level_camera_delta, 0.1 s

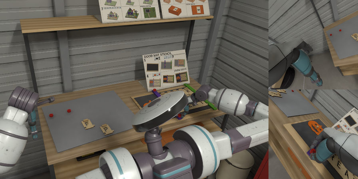R 368 972 1271, 0 100 0, -76 0 65, 14, tips 19 40 153, 31 76 154, 6 73 153. L -430 718 795, -1 100 0, 66 0 -75, 119, tips 21 14 152, 30 -130 154, 6 -130 154. Base. Camera 1021, 3 53 85, 100 -6 0

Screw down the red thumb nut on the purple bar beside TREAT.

R500501502501519499486t505525491i499484494m500495498 L500500501 B500500500
